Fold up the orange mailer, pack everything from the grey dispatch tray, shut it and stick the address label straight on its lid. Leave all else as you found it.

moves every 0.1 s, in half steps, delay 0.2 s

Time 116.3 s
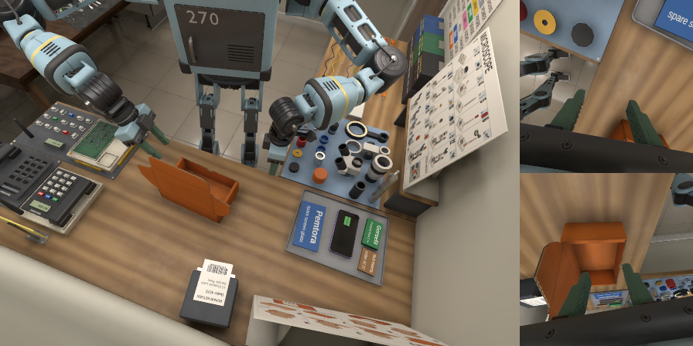C557 R439665373554584488519503598046e352603428 L525680374498600500484499401060e592616412

R500502500500498500497
R500502500500500500500
hold
hold
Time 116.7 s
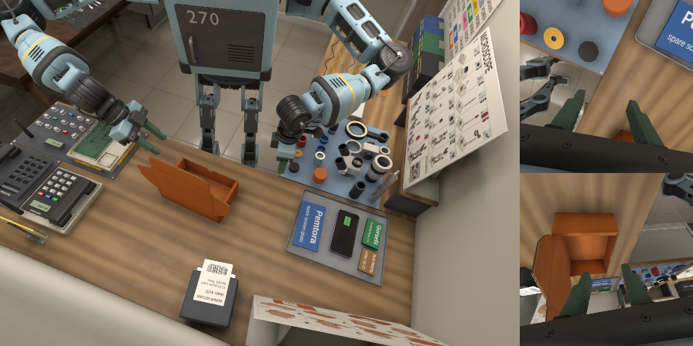C557 R438663374562578492513500599043e350605431 L530680375500600500487500401060e595616414

hold
hold
L501500499
hold
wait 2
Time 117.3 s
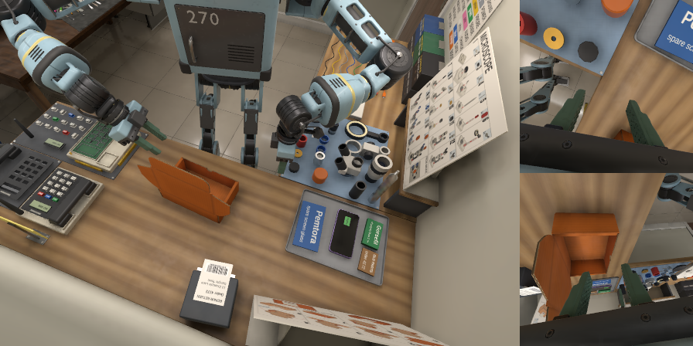C557 R438663375562578491513500599043e350605432 L530680375500600500487500401060e594616414

B502501496
B508506483
B515511465
B522515449
B527518440
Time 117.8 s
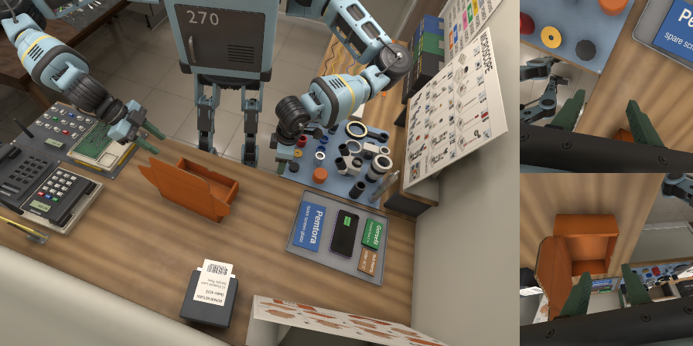C557 R436663375562578490515501599043e350605433 L528680373500600500485500401060e594616411

B529519438
B527518441
B522515452
B514510468
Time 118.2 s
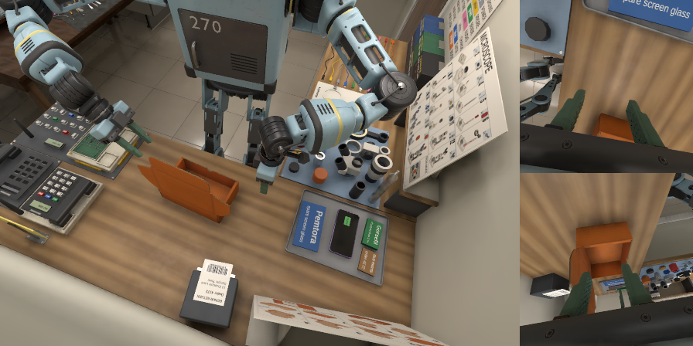C557 R425663371559578480532500595043e350605444 L516680354500600500468500405060e587616380

B506504485
hold
hold
hold
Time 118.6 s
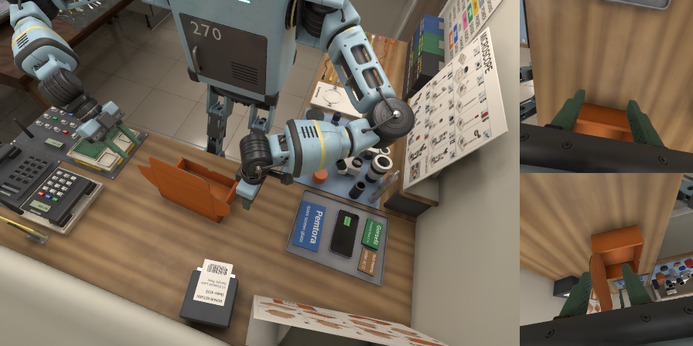C557 R418663370557578474542500591043e351605451 L506680343500600500458500409060e579616362

hold
hold
hold
hold
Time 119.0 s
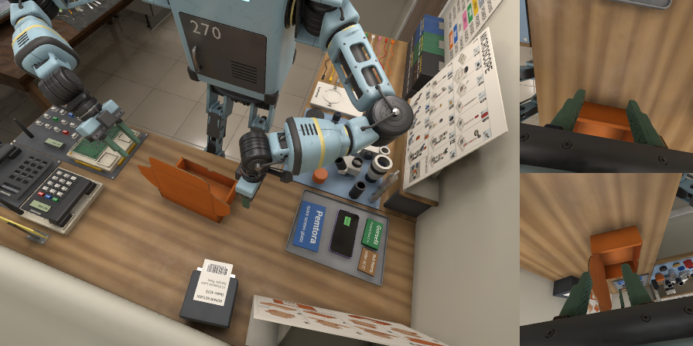C557 R418663370557578474542500591043e351605451 L506680344500600500458500409060e579616363

L524506494500470500504
L549510488500438500509
L557508486500426500500
L556504487500424500505
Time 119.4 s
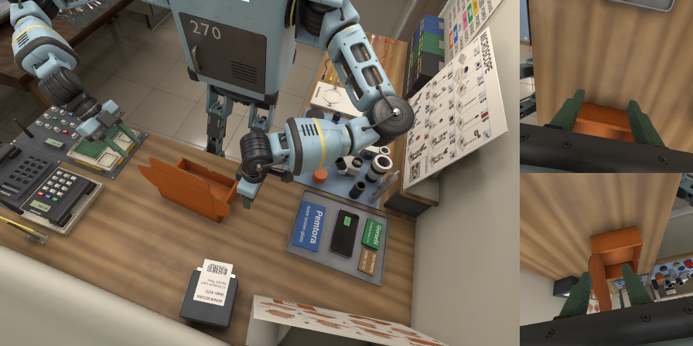C557 R418663370557578474542500591043e351605451 L508681343500600500467500406064e581616363

L556504487500422500500
L559504487500422500505
L559504487500422500500e540486523
L556504487500422500505
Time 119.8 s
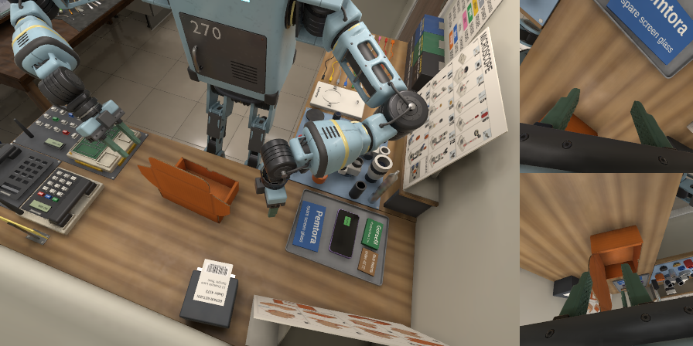C557 R418663370557578474542500591043e351605451 L521682340500600499524499403074e591616369

L556502487500424500500
L557504486501424501503
L562510482501432501500
L568518479500444500500
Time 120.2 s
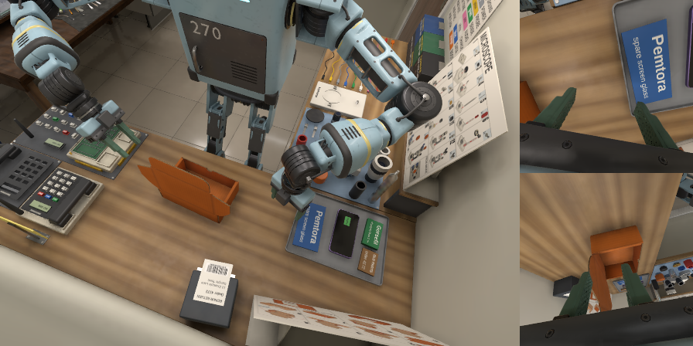C557 R418663370557578474542500591043e351605451 L533682338500600499574499433084e599613374

L565526476500466500500
L555528477500488500500
L532518485
hold
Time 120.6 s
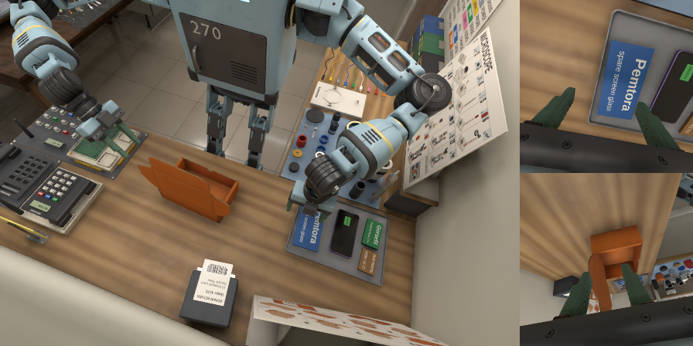C557 R418663370557578474542500591043e351605451 L547686333500600500595500468087e605611380

hold
hold
hold
hold
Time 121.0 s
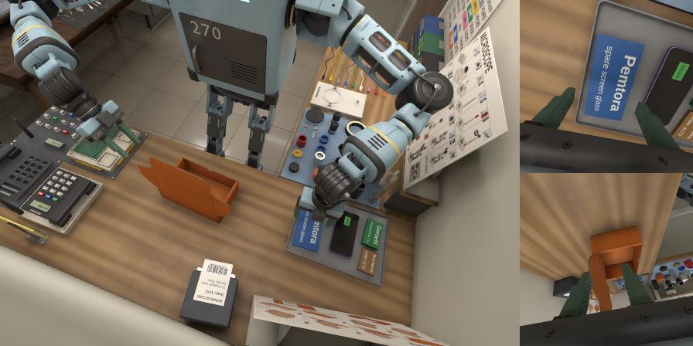C557 R418663370557578474542500591043e351605451 L551688331500600500595500469087e606611381

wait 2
L514528501501498501494
L528556499503498506489
L531558499503498506500
L524544500501498504500
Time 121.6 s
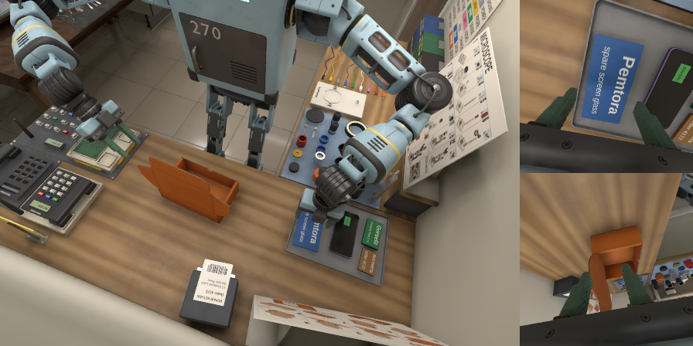C557 R418663370557578474542500591043e351605451 L553693332499600500595501470076e606612381

L513530499
L504520499
L500516500
L500516500500500500496
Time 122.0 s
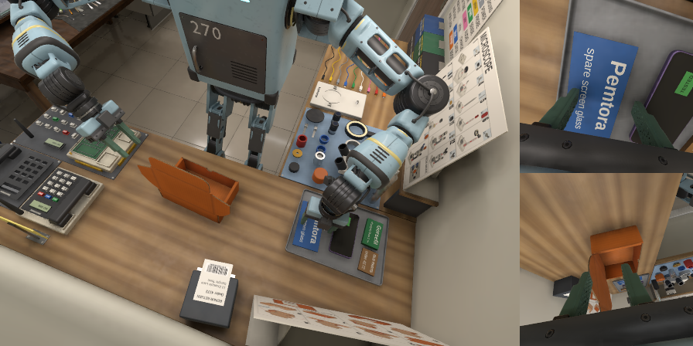C557 R418663370557578474542500591043e351605451 L558701331496600501595504471076e606614382

L501512499
L506512500500500500494
L507512499e500496497
L510512499501500499495
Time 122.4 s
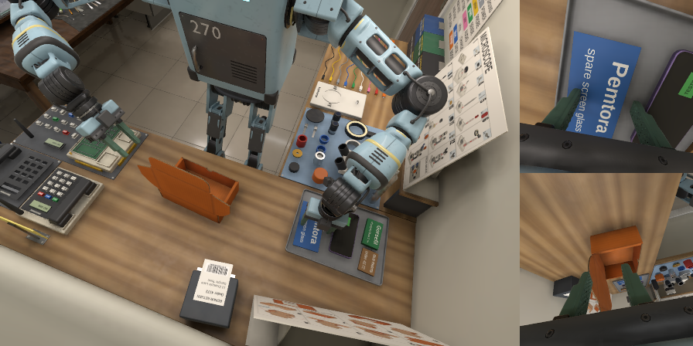C557 R418663371557578474542500591043e351605451 L558702331495600501595505471066e606615382

L511512498
L510512499
L510512499499500499500
hold
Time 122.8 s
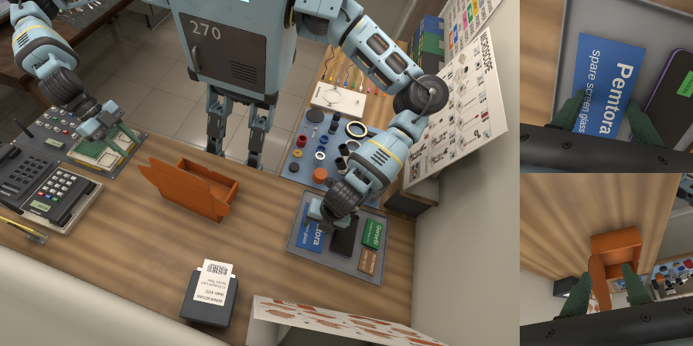C557 R418663371557578474542500591043e351605451 L558702331494600502595506471060e606614382

L508502500
L507492502500500497518
L496474501499500496500
L484460503496500493525
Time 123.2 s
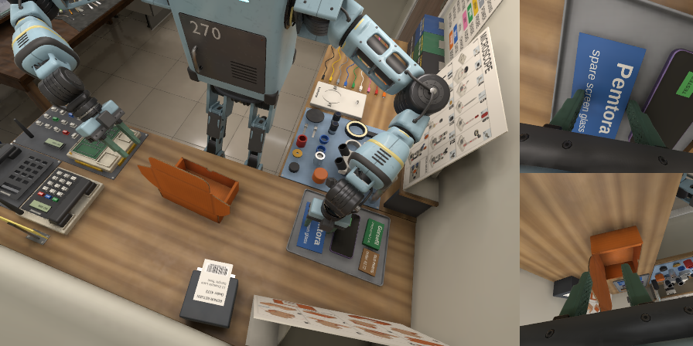C557 R418664370557578474542500591043e351605451 L559702331495600501595505471061e607614382

L483462505498500491500
L488474505
L494486503500500497500
hold
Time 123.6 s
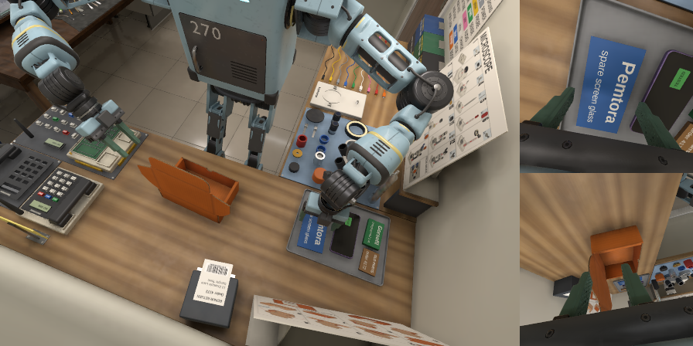C557 R418663370557578474542500591043e351605451 L557695332500600500596500471088e607612382

L500500500
hold
L500504500
L501520499500502500500
L504536499
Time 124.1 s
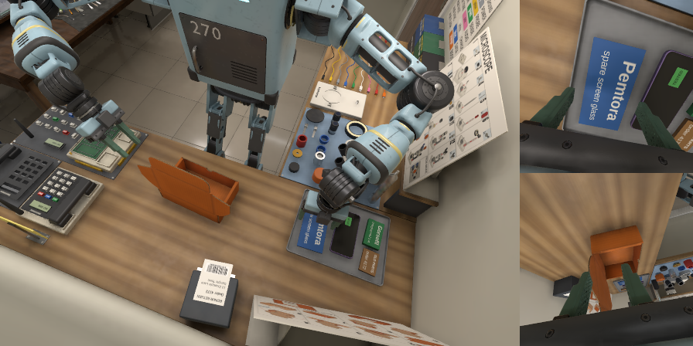C557 R418663370557578474542500591043e351605451 L556694332500600500596499471088e607612382

L504534499
L501524499
L500518500
L500516500
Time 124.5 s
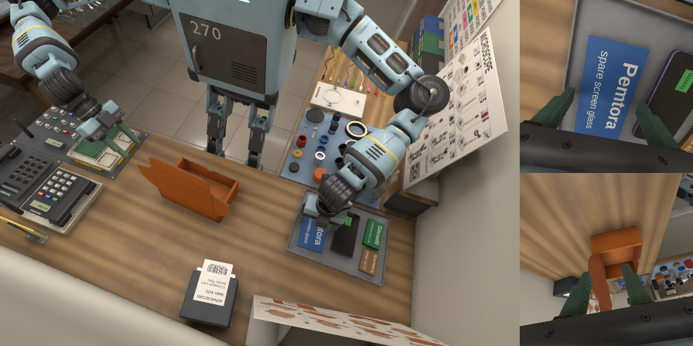C557 R418663370557578474542500591043e351605451 L557700331501600500595499470088e606614381

L500514500
L500510500
L500506500
hold
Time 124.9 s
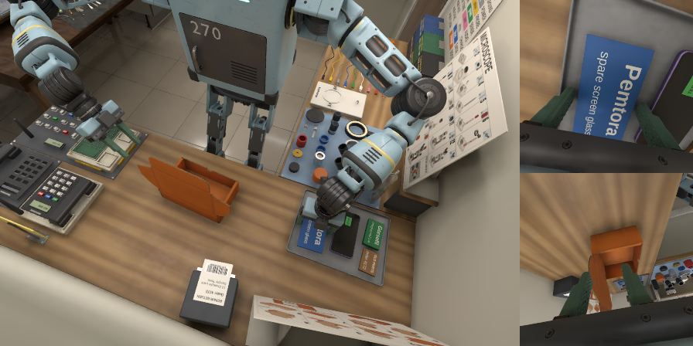C557 R418663370557578474542500591043e351605451 L557703331501600500595499470088e605616381

hold
L500506500500500500494
hold
L500506500500500500494
hold
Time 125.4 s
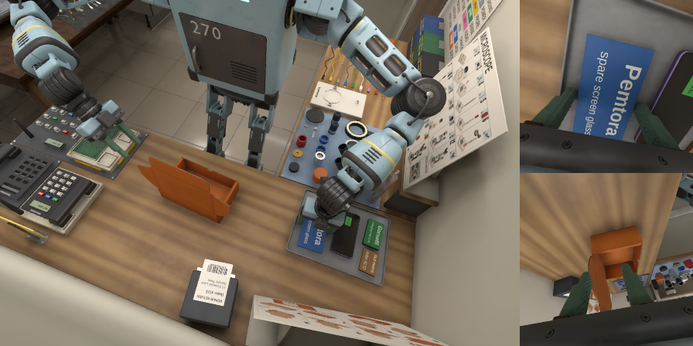C557 R418663370557578474542500591043e351605451 L557703331501600500595499470083e605616381

L500506500500500503494
hold
L500506500500500500494
hold
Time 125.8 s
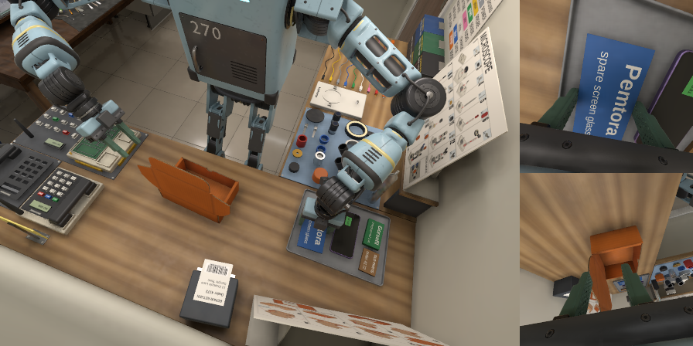C557 R418663370557578474542500591043e351605451 L557703331500600500595500470077e605616381

hold
hold
L500492500
L499474501500502500500
L493442498500512500500
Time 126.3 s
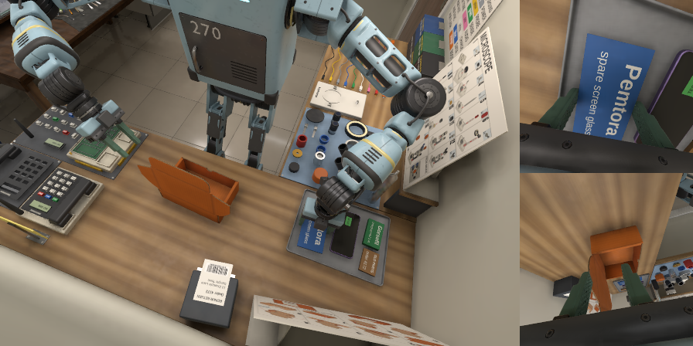C557 R418663370557578474542500591043e351605451 L557703331501600500595499470077e605616381

L486422496500524500500
L472432493500544500500
L461452490500564500500
L452466489501572499500e477494475
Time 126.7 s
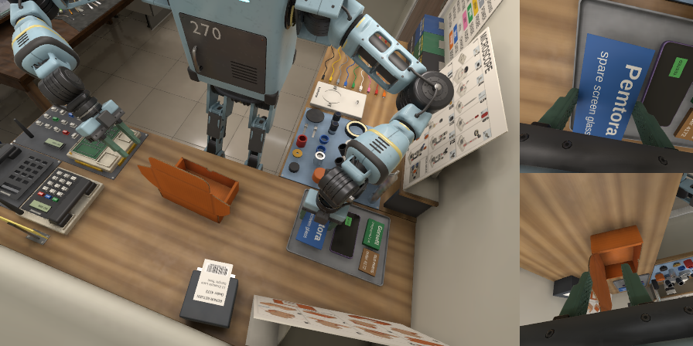C557 R418663370557578473542500591043e351605451 L555690331500600499590499457077e607612382

L451470490500574500500
L448478496500574500500
L446488503500574500500
L443494506500574500500
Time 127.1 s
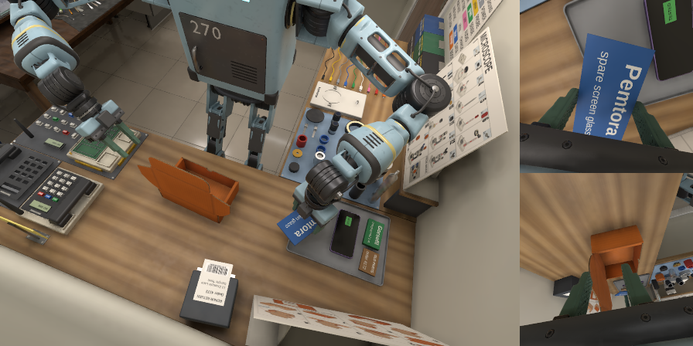C557 R418663370557578474542500591043e351605451 L544683329500600499555499416077e603610377

L440496508500576500500
L440498508500576500500
L439498510500572500500
L433498515500562500500e459504472
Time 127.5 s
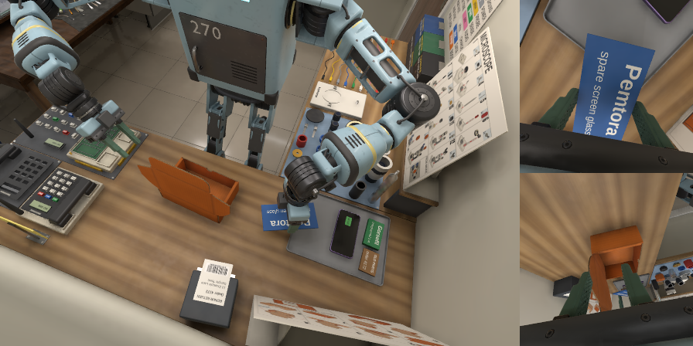C557 R418663370557578474542500591043e351605451 L532681330500600500500500400077e596613372

L424498523500548500500
L410498535500528500500
L399500546500510500500
L393500551
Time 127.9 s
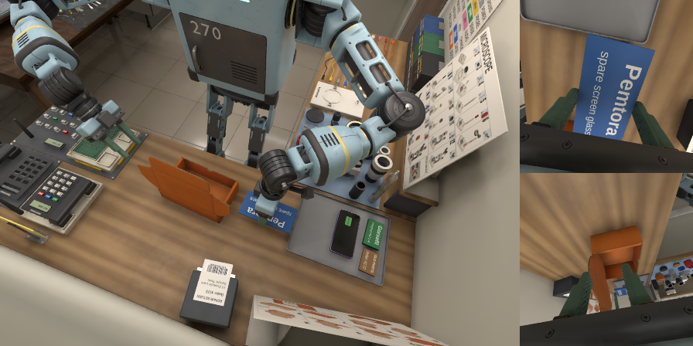C557 R418663370557578474542500591043e351605451 L516681334501600500459500409077e586614366

L393500551
L393500551
L393502551e405514484
L396506549
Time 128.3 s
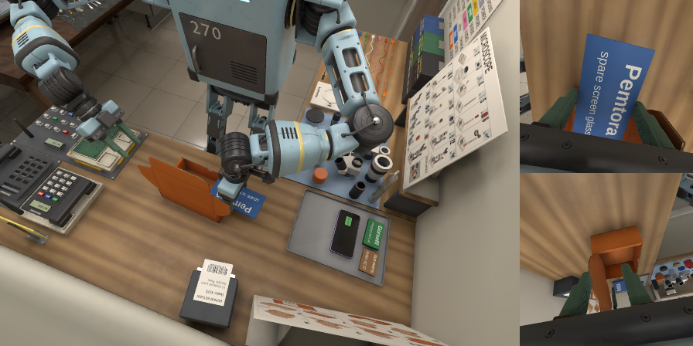C557 R418663370557578474542500591043e351605451 L492681345501600500457500410077e569620360

L403514545
L425546536
L451576523
L477582510500500503500
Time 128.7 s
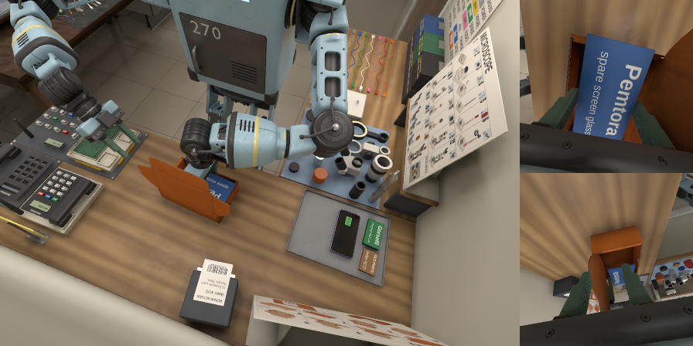C557 R418663370557578474542500591043e351605451 L470684355501600500457500410077e548623358

L493572501
L500548500
L501528501
L500516500
